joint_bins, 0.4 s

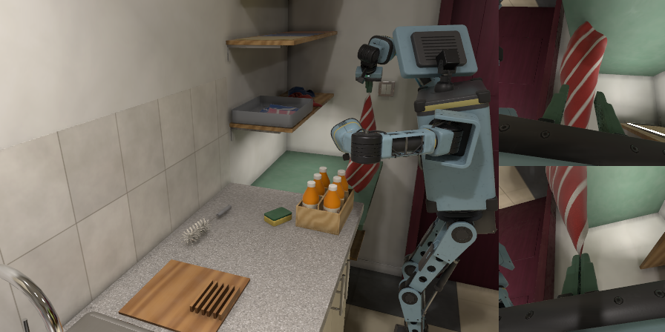R joints 159 17 -112 98 128 -116 -26, 353 -160 1320, 0 -56 -83, 100 1 -1, 1. L joints 107 50 -99 123 -61 37 -46, 368 43 1088, -6 -79 -61, 98 -16 11, 40. Torso joints 494. Base. Camera 96 1740 1659, 39 -85 -36, -91 -41 -2

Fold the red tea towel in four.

125 135 140 137 115 133 105 3 120 124 134 117 140 140 108 92 128 128 128 128
